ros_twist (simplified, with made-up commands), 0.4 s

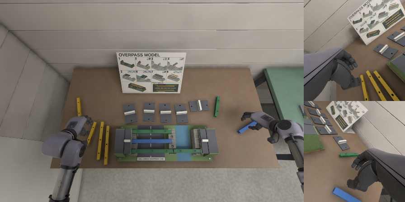R 388 -556 132, -1 0 -100, 88 47 -1, 38, tips 15 20 124, 23 73 125, 5 74 126, -11 40 66, -27 38 59. L 350 331 208, -1 0 -100, -100 0 1, 32, tips 15 -23 124, 23 -70 125, 5 -70 125, -11 -40 66, -27 -37 59. Base. Head 0 69. Camera 216 0 935, 36 0 -93, 0 -100 0

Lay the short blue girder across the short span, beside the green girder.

right_twist: {linear: {x: 0.000, y: 0.000, z: 0.000}, angular: {x: 0.00, y: 0.00, z: 0.00}}
right_gripper: {position: 0.038}
right_thumb: {thumb_x: 0.000, thumb_y: 0.000, thumb_z: 0.000}
right_index: {index_x: 0.000, index_y: 0.000, index_z: 0.000}
right_middle: {middle_x: 0.000, middle_y: 0.000, middle_z: 0.000}
right_ring: {ring_x: 0.000, ring_y: 0.000, ring_z: 0.000}
right_little: {little_x: 0.000, little_y: 0.000, little_z: 0.000}
left_twist: {linear: {x: 0.000, y: 0.000, z: 0.000}, angular: {x: 0.00, y: 0.00, z: 0.00}}
left_gripper: {position: 0.032}
left_thumb: {thumb_x: 0.000, thumb_y: 0.000, thumb_z: 0.000}
left_index: {index_x: 0.000, index_y: 0.000, index_z: 0.000}
left_middle: {middle_x: 0.000, middle_y: 0.000, middle_z: 0.000}
left_ring: {ring_x: 0.000, ring_y: 0.000, ring_z: 0.000}
left_little: {little_x: 0.000, little_y: 0.000, little_z: 0.000}
cmd_vel: {linear: {x: 0.002, y: -0.196}, angular: {z: 0.000}}
head: {pan: 0.00, tilt: 0.00}
